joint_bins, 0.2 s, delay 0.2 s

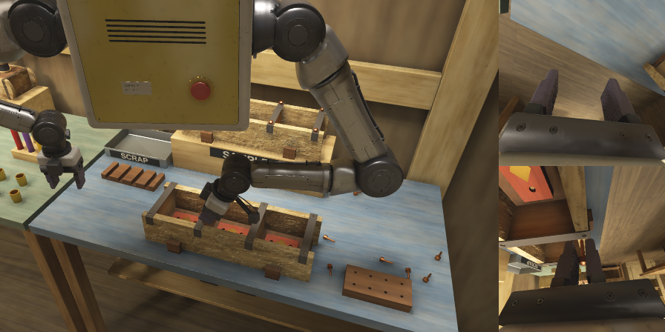R joints -7 40 -85 129 -8 -63 11, 42 -49 155, 10 44 -89, -97 23 0, 13. L joints -3 79 -68 137 22 -60 75, 129 344 190, 0 0 -100, 0 -100 0, 61. Torso joints 632. Base. Camera -714 -141 888, 80 -2 -60, 0 -100 2

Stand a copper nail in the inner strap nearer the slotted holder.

128 128 128 127 128 129 129 0 128 128 128 128 128 128 128 165 128 128 128 128
